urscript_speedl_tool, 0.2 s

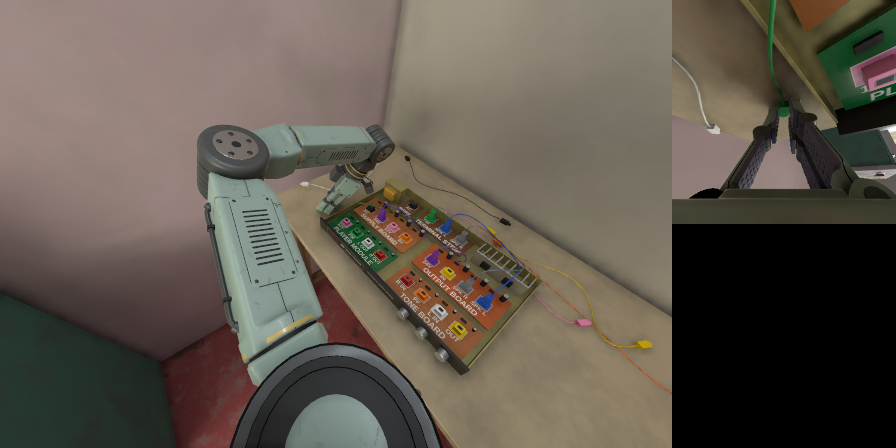R -33 522 543, -54 84 0, 0 0 -100, 12. Base. Camera 548, 0 75 67, 100 0 0

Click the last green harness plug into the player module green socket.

speedl(in_tool([-0.051, 0.001, -0.082, 0.00, 0.00, 0.00]), a=5)
rq_move(255)
set_base([0.000, 0.000, 0.00])
